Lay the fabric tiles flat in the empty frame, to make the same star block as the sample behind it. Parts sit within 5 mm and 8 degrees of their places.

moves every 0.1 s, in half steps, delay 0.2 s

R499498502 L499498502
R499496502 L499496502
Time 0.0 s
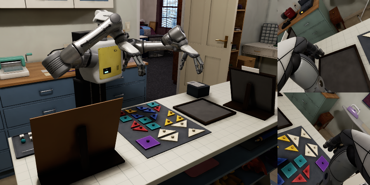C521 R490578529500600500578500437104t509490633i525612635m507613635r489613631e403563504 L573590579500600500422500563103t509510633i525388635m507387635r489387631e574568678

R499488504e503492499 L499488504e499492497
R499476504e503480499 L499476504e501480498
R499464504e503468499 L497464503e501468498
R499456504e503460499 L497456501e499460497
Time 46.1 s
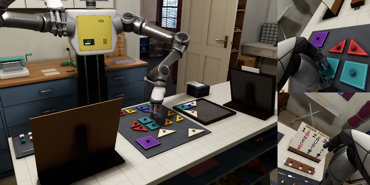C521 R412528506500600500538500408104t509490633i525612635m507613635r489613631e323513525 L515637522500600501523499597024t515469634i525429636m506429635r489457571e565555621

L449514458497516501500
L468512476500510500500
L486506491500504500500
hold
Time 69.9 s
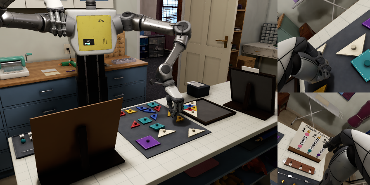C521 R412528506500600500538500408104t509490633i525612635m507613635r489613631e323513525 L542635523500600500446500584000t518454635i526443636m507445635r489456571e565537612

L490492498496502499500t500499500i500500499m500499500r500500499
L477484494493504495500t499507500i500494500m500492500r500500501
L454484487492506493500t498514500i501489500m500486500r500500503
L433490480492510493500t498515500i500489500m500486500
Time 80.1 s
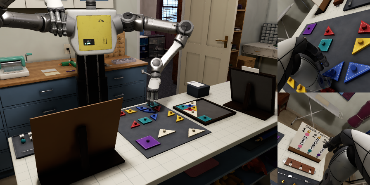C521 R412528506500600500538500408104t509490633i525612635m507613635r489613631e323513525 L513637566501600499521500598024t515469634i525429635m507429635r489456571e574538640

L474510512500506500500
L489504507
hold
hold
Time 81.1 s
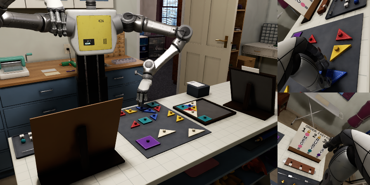C521 R412528506500600500538500408104t509490633i525612635m507613635r489613631e323513525 L502640571500600500530500595024t515469634i525429635m507429635r489456571e572545637

hold
L497510501t501497500i500502500m500503500
L498522499t501495500i500503500m500504500e496512488
L498520499i500503500m500504500e496510488
L499512502t501496500i500503500m500504500e498508495
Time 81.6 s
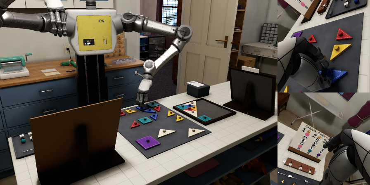C521 R412528506500600500538500408104t509490633i525612635m507613635r489613631e323513525 L502641571500600500530500595023t515469634i525430635m507430635r489456571e572545637

L499504502t501496500i500503500m500504500e498508499
L499500502i500504500m500504500e499502497
L499500502t501496500i500504500m500505500e499502497
Lt501496500i500504500m500505500
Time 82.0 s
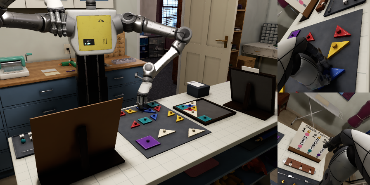C521 R412528506500600500538500408104t509490633i525612635m507613635r489613631e323514525 L502645570500600500530500595013t516463634i525434635m507435635r489456571e571547636

Lt500501500i500504500m499500500
Lt500497499i500500499m500501499
Lt501492497i499501499m500503498r500500498
L499498502t501493498r500500497
L499486502r500500497
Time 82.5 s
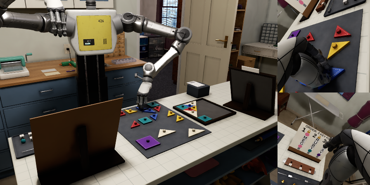C521 R412528506500600500538500408104t509490633i525612635m507613635r489613631e323514525 L502645570500600500530500595008t516462635i526438635m507438635r489456571e571548636

L502472501t500495499r500500497
L511464498500494500500t500495499r500500497
L525462494500486500500t500495499r500500497
L546468491500474500500
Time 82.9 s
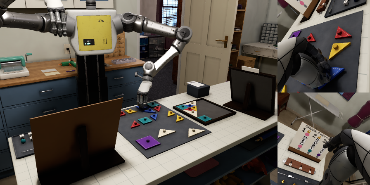C521 R412528506500600500538500408104t509490633i525612635m507613635r489613631e323514525 L502642570500600500530500595007t517461634i525436635m507438635r489456568e572546636

L567476486500464500500t500495499r500499498e508470520
L583486482500456500500
L594494477500452500500
L596498478500450500500t500495498r500499499
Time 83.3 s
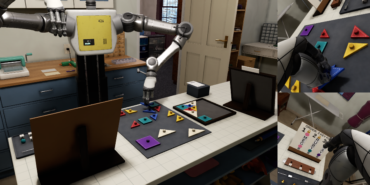C521 R412528506500600500538500408104t509490633i525612635m507613635r489613631e323514525 L512636568500600500512500599007t517461634i525436635m507438635r489456565e574539641

L596498478499448497500t500494498i500503500
L596498478499448497500t500493497i500503499m499504498r500499498e501494498
L597498478501448498500t500493498i500504499e500490489
L598498476501448498500t500493498r499499498
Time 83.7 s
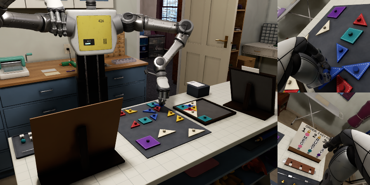C521 R412528506500600500538500408104t509490633i525612635m507613635r489613631e323514525 L533635563499600500475500597007t517461634i525436635m507438635r489455563e574537645

L596500476499448497500t500493498m500504499
L596500478499448497500t500492498r500499499
L596500478501448498500t500493498e497502473
L596500476501448498500t500493498r500500499e495502462
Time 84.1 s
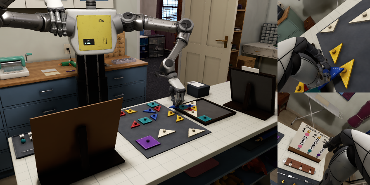C521 R412528506500600500538500408104t509490633i525612635m507613635r489613631e323513525 L554635557499600500440500580006t517460634i526437635m506438635r489454561e574536644

L594502477501448498500t500493498
L582504479499454497500t500493498
L568508482499462497500t500493498
L547510487501472498500t500493498
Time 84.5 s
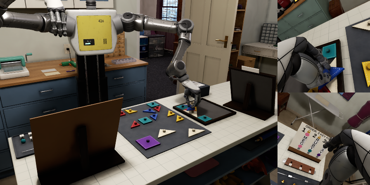C521 R412528506500600500538500408104t509490633i525612635m507613635r489613631e323513525 L576636552499600500414499551006t517460634i526437635m507438635r489453560e574536638

L530508494501482498500t500493498
L511504498t500493498
Lt499494498
Lt499495498i499502499r500500501
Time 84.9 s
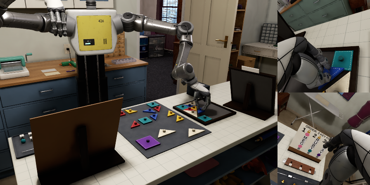C521 R412528506500600500538500408104t509490633i525612635m507613635r489613631e323513525 L587638549499600500405499531006t517460634i526437635m507438635r489453560e572539633

Lt499495498r500501502
Lt499495499m500503499
Lt499495499r500501502
L497500501500504500500t499494499
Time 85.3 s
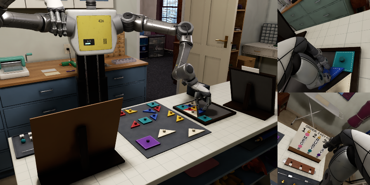C521 R412528506500600500538500408104t509490633i525612635m507613635r489613631e323513525 L588638549500600500405500530007t517461634i525437635m507438635r489454561e572540633

L494504500500512500500t499494499
L494510500500512500500t499495498
L497514501t499495498
L497516501t499495498
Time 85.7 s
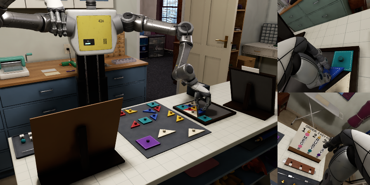C521 R412528506500600500538500408104t509490633i525612635m507613635r489613631e323513525 L587639549500600500406500534007t517461635i525437635m507438636r489455563e572540633

L497516501t499495499e495512490
L496512501t499495499e496508488
L494508498t499495499e496506488
L494504498t499494498
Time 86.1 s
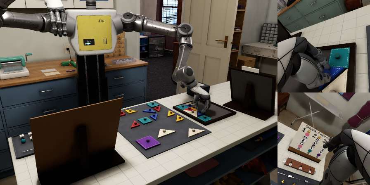C521 R412528506500600500538500408104t509490633i525612635m507613635r489613631e323513525 L587643549500600500407500536007t517461634i525437635m507438636r489455563e572542632

L494502498t499494498
L496502499t499495498
Lt499495498
Lt499494498
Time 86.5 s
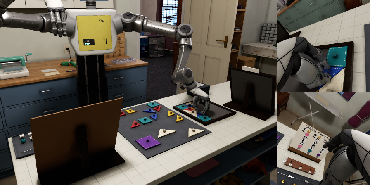C521 R412528506500600500538500408104t509490633i525612635m507613635r489613631e323513525 L586644548500600500407500536007t517461634i525437635m507438636r489455563e571543631

Lt499493498m500504498r500500499
Lt499492498i500503499r500499499
Lt499496499i500501500m500502499r500500499
L497498501t500501500i499500500m500500501r500500501
Li500499500m500499500
Lt500501500i500499500
Lt500501500i500499500m500498500
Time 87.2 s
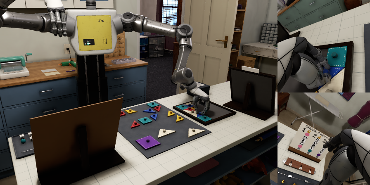C521 R412528506500600500538500408104t509490633i525612635m507613635r489613631e323514525 L586644548500600500407500536008t517462634i525437635m507438636r489455562e571543631

Lt500502500i500498500
L499496502t499506500i500494500m500494500
L499492502t498509500i500493500m500491500r500501504
L499484502r500501505
L499474502t500503500i500499500m500497500r500501506
L489470500r500501504
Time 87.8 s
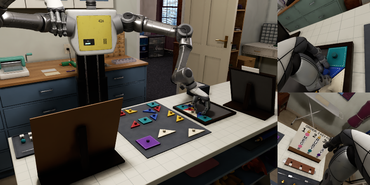C521 R412528506500600500538500408104t509490633i525612635m507613635r489613631e323513525 L586644548500600500407500536019t516467634i525431635m507432635r489455564e571543631

L475472497m500501500r500501503
L452480491500498500500
L428486486500496500500e492502469
L404490482500496500500e487510459
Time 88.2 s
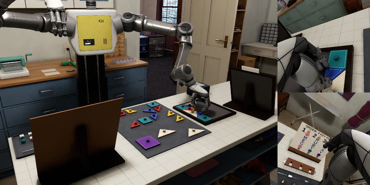C521 R412528506500600500538500408104t509490633i525612635m507613635r489613631e323513525 L583639547500600500407500536024t515470634i525430635m507429635r489456570e572540632

L389494478500494500500e481522448
L379498477500492500500e474530437
L377498476502494501500e468532431
L377498476502494501500e462534429
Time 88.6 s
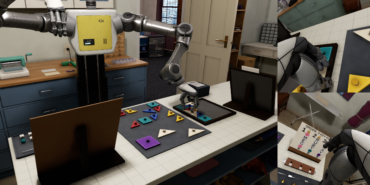C521 R412528506500600500538500408104t509490633i525612635m507613635r489613631e323513525 L564637543500600499405500533024t515470634i525430635m507429635r489457571e570542625

L377498476500494500500e455538426
L376502478500494500500e449536424
L378502479500492500500e441538423
L386506480502494501500e437538428
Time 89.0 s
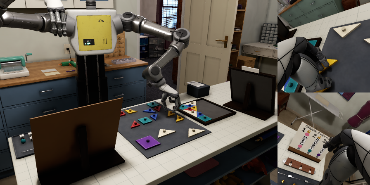C521 R412528506500600500538500408104t509490633i525612635m507613635r489613631e323513525 L537636538500600500404500528024t515470634i525430635m507429635r489457571e562549610

L402510481502496501500e439536439
L424514487500496500500e449530454
L450514492
L474510497499498502500
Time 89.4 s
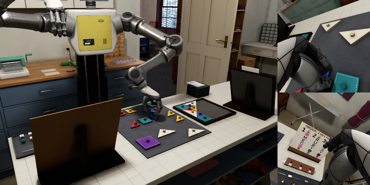C521 R411528506500600500538500408104t509490633i525612635m507613635r489613631e323513525 L513638533500600500403500523024t515470634i525430635m507429635r489457571e549557595

hold
L501500503
hold
hold
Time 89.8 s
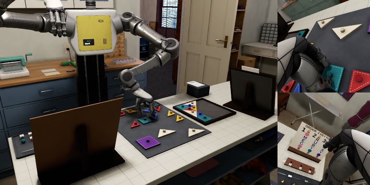C521 R411528506500600500538500408104t509490633i525612635m507613635r489613631e323513525 L505640532500600500402500521024t515470634i525430635m507429635r489457571e544561591

hold
hold
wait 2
L502512505t500497500i500502500m500503500
L504524506t501496500i500503500m500505500
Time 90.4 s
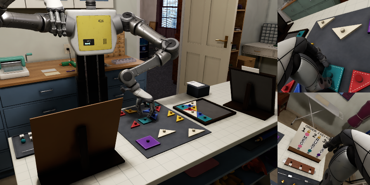C521 R411528506500600500538500408104t509490633i525612635m507613635r489613631e323513525 L506641532500600500402500522024t515470634i525430635m507429635r489457571e544561591

L505520504i500504500m500505500
L501512503t501496500i500504500m500505500
Li500504500m500505500
L499500502t500497500i500504500m500505500
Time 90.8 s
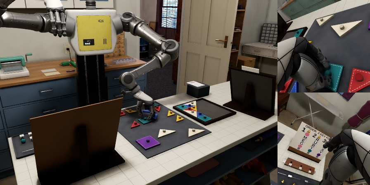C521 R411528506500600500538500408104t509490633i525612635m507613635r489613631e323513525 L506644532500600500402500522016t516466634i525433635m507434635r489457571e544563592

Lt501497500i500504500m500505500
L501500503t501496500i500504500m500505500
Lt500501500i500499500m500505500
Lt500498499i500501499m500501499
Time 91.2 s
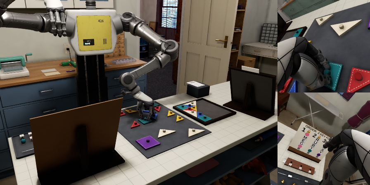C521 R411528506500600500538500408104t509490633i525612635m507613635r489613631e323513525 L506645532500600500402500522008t516463634i526437635m507440636r489457571e544563592

Lt501493498i499503499m500501498r500500499
L499498502t501490497i499505499m500502498r500500497
L501486503t501492498i499504499m500502499
L503472503t500493498r500500497
L515462512t500494498r500500497
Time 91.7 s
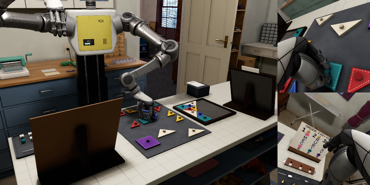C521 R411528506500600500538500408104t509490633i525612635m507613635r489613631e323513525 L506645532500600500402500522006t517462634i525437636m507442635r489457569e544563592

L532458522t500493498r500500497e531466515
L556466540t500493498r500499497e546464536
L578478554t500493498r500499497e557470559
L597490567e565468579
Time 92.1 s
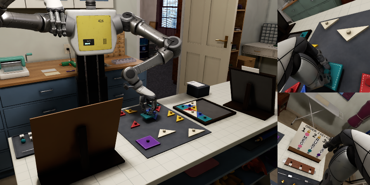C521 R411528506500600500538500408104t509490633i525612635m507613635r489613631e323513525 L511637535500600500402500522006t517462634i525437635m507442635r489457565e548558594

L607496573t500493498i499505498r500499497e565462590
L612498577e559462596
L612498577e552462602
L612498577t500493498r500498499e543460603
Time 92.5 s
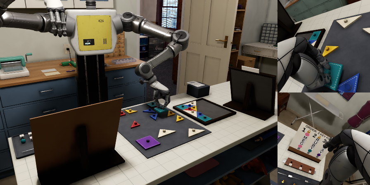C521 R412528506500600500538500408104t509490633i525612635m507613635r489613631e323513525 L532635549499600500402500522006t517462634i525438635m507442635r489455562e562551611

L610498577501500498500t500493498e534456598
L610498577t500493498e526456593
L610500577t500493498e519456592
L611498575t500493498e513454588
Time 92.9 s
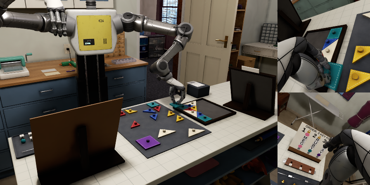C521 R412528506500600500538500408104t509490633i525612635m507613635r489613631e323513525 L557635566500600500402500522006t517462634i525438635m507442635r489453560e572541634

L610498577t500493498e506454581
L610498577t500493498e502460571
L607500575t500493498e499464561
L595504567t500493498
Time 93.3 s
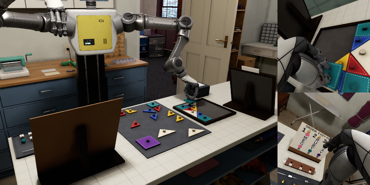C521 R412528506500600500538500408104t509490633i525612635m507613635r489613631e323513525 L582635582500600500402500522006t517462634i525438635m507442635r489453560e575531654

L578508554t500493498
L556510540t500493498
L533508525t500493498
L515504512t500493498
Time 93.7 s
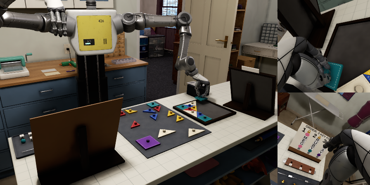C521 R412528506500600500538500408104t509490633i525612635m507613635r489613631e323514525 L601637596500600500402500522006t517462634i525438635m507442635r489453560e575525665

Lt500493498
Lt500493498
Lt499493498
Lt499493498
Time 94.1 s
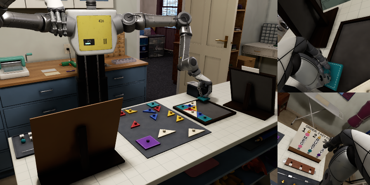C521 R412528506500600500538500408104t509490633i525612635m507613635r489613631e323514525 L605638598500600500402500522006t517462634i525438635m507442635r489453560e574525667

Lt499493498
L496496501t499493498
L494496500t499493498
Lt499493498
Lt499493498
Lt499493498
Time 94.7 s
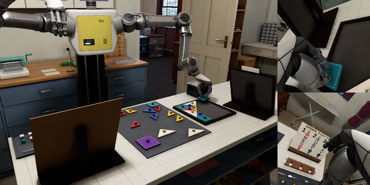C521 R412528506500600500538500408104t509490633i525612635m507613635r489613631e323514525 L604638598500600500402500522006t517462634i525438635m507442635r489453560e574525667

Lt499493498
L497504501t499493498
L496516501t499493498
L496524501t499493498
L497522503t499493498
L497514503t499493498
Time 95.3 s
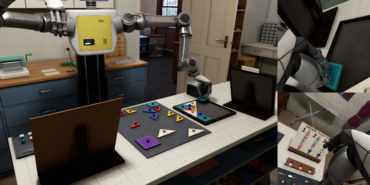C521 R412528506500600500538500408104t509490633i525612635m507613635r489613631e323514525 L604640597500600500402500522006t517462634i525438635m507442635r489453560e575527666

L497506503t499493498
L498502506t499493498
L498502506t499493499
L497502503t499493499m500501500
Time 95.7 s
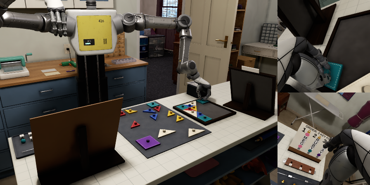C521 R412528506500600500538500408104t509490633i525612635m507613635r489613631e323514525 L604644598500600500402500522006t517462634i525438635m507442635r489453560e575529665

L497500501t499493498
Lt499493498
Lt499494498m500502499
Lt499494498
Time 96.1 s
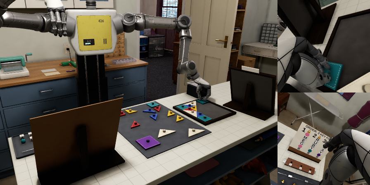C521 R412528506500600500538500408104t509490633i525612635m507613635r489613631e323514525 L604644598500600500402500522006t517462634i525437635m507441635r489453560e575530666

Lt499497499i500503499m500501499
L497498501t500499500i500499500m500500501
Lt500501500m500499500
Lm500499500
Lt500501500i500499500m500498500
Lt500501500m500498500
L497496501t499506500i500495500m500494500
L499492502t499509500i500493500m500489500r500502505
L500484500t499507500m500491500r500501505
L497474501t500502500i500498500r500501506
L491470497r500501505
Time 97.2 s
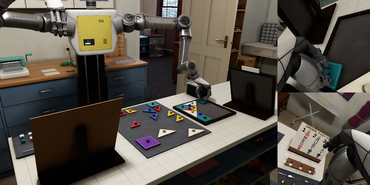C521 R412528506500600500538500408104t509490633i525612635m507613635r489613631e323514525 L604644598500600500402500522018t516468634i526432635m507434635r489453561e575529666

L479472488r500501505
L461478473r500502504e502494482
L439484458e501504468
L418490444500502500500e506520455
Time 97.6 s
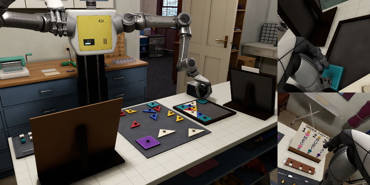C521 R412528506500600500538500408104t509490633i525612635m507613635r489613631e323514525 L602639597500600500402500522024t515470634i526429635m507429635r489455569e574526667

L404496435e504530444
L400498431500502500500
L396498428500504500500
L396498430
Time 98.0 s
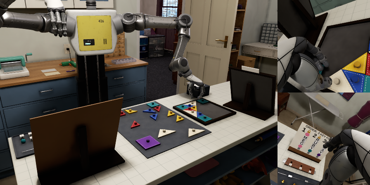C521 R412528506500600500538500408104t509490633i525612635m507613635r489613631e323514525 L586637585500600500403500522024t515470634i526430635m507429635r489457571e575529658

L396498430e489540413
L398498429500502500500e484538409
L398498429500504500500e477542406
L396498430e469542404
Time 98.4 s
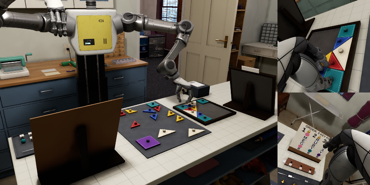C521 R412528506500600500538500408104t509490633i525612635m507613635r489613631e323513525 L563636570500600500403500524024t515470634i526430635m507429635r489457571e574538642

L396498430500502500500e463540403
L398500431502502501500e455538402
L400500431502504501500e448536404
L398498431e443532407
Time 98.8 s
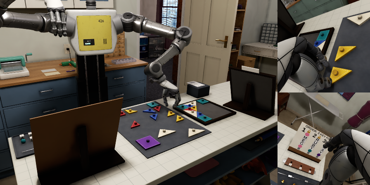C521 R412528506500600500538500408104t509490633i525612635m507613635r489613631e323513525 L541636554500600500403501526024t515470634i526430635m507429635r489457571e568547622

L398498431497502501500e435530410
L400498431e429528414
L400500431500504500500e422526416
L404504435e421522424
